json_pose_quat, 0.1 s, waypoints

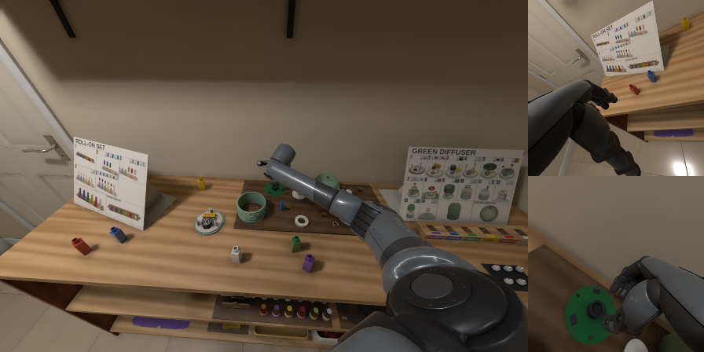R 702 -379 69, -1 0 -100, 86 -50 -1, 38, tips 17 19 124, 26 74 125, 6 74 125, -13 40 67. L 427 428 292, -1 1 -100, -100 0 1, 96, tips 17 13 122, 29 -106 123, 6 -107 125, -18 -107 121. Base. Head -25 38. Camera 128 -36 612, 71 -33 -62, -43 -90 0
{"right": {"position": [0.702, -0.379, 0.069], "rotation": [0.001, -0.867, -0.499, 0.006], "gripper": 0.038, "thumb": [0.017, 0.019, 0.124], "index": [0.026, 0.074, 0.125], "middle": [0.006, 0.074, 0.125], "ring": [-0.013, 0.040, 0.067]}, "left": {"position": [0.427, 0.428, 0.292], "rotation": [0.002, -0.707, 0.707, 0.005], "gripper": 0.096, "thumb": [0.017, 0.013, 0.122], "index": [0.029, -0.106, 0.123], "middle": [0.006, -0.107, 0.125], "ring": [-0.018, -0.107, 0.121]}, "base": [0.000, 0.000, 0.000], "head": [-0.440, 0.667]}

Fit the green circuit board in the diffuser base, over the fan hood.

{"right": {"position": [0.704, -0.368, 0.042], "rotation": [-0.002, -0.867, -0.498, 0.004], "index": [0.026, 0.073, 0.124]}, "left": {"position": [0.427, 0.428, 0.291], "rotation": [0.000, -0.707, 0.707, 0.000]}, "head": [-0.438, 0.667]}
